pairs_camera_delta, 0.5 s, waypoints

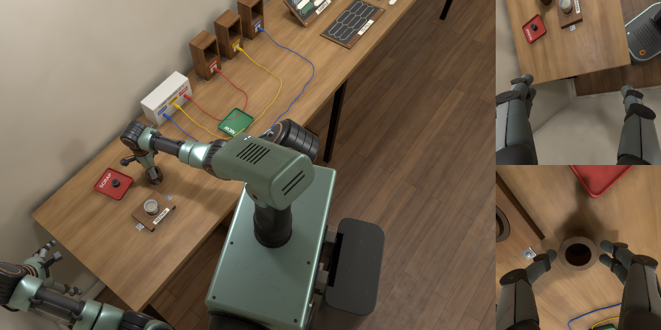R -342 26 1559, 6 52 85, -44 -76 49, 65, tips 0 -42 146, 12 40 147, -12 40 146. L -499 280 1168, 14 10 98, 59 79 -17, 126, tips 0 75 145, 12 -74 147, -12 -74 147. Base. Camera 1368, -5 -52 -85

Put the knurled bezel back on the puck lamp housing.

R: position x=+0 y=+5 z=+8 rotation rx=+0.0 ry=-0.2 rz=+0.1 grip=-27 thumb thumb_x=+0 thumb_y=+7 thumb_z=+0 index index_x=+0 index_y=-9 index_z=+0 middle middle_x=+0 middle_y=-7 middle_z=+1 | L: position x=+0 y=+0 z=+0 | base forward=+0 left=+0 turn_left=+0.0
